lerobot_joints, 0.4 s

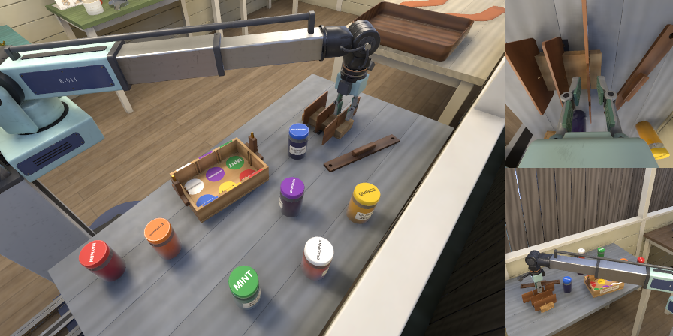R joints 46 92 231 231 0 -92 -45, 691 -661 74, 0 0 -100, -2 -100 0, 28. Torso joints 601. Base. Camera 10 -925 621, 46 46 -76, 66 -75 -6
{"j1.pos": 45.9, "j2.pos": 91.9, "j3.pos": 230.9, "j4.pos": 230.9, "j5.pos": -0.1, "j6.pos": -92.0, "j7.pos": -44.9, "grip.pos": 29, "t1.pos": 600.5, "forward.pos": 0.0, "left.pos": 0.0, "turn_left.pos": 0.0}

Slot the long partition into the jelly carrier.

{"j1.pos": 45.9, "j2.pos": 91.8, "j3.pos": 230.6, "j4.pos": 230.6, "j5.pos": 0.0, "j6.pos": -91.8, "j7.pos": -44.9, "grip.pos": 0, "t1.pos": 600.6, "forward.pos": 0.0, "left.pos": 0.0, "turn_left.pos": 0.0}
